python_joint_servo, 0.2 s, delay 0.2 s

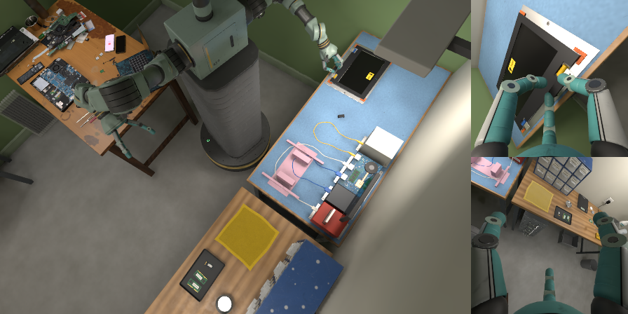R joints 139 29 72 133 27 133 50, 203 -513 453, 78 4 -63, 11 -99 8, 142, tips 0 -82 147, 71 41 147, -71 41 147. L joints -40 50 19 108 46 -41 95, 335 550 52, 66 14 -74, -17 -93 -33, 25, tips 0 24 146, 11 -6 142, -22 -13 146. Torso joints 484. Base. Camera 800 -374 1379, -31 12 -94, 63 77 -11
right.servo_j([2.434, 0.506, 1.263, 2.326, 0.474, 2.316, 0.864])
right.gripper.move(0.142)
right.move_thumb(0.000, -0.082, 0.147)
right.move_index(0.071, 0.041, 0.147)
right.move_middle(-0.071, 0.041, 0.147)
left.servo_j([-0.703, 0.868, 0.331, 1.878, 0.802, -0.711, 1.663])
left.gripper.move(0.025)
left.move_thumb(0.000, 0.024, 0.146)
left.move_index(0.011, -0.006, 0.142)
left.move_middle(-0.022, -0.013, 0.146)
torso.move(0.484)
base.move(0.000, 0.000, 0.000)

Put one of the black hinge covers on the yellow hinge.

right.servo_j([2.434, 0.507, 1.263, 2.327, 0.474, 2.315, 0.863])
left.servo_j([-0.589, 0.851, 0.254, 1.871, 0.779, -0.792, 1.690])
left.gripper.move(0.010)
left.move_thumb(0.000, 0.017, 0.144)
left.move_index(0.011, -0.006, 0.141)
left.move_middle(-0.014, -0.003, 0.141)
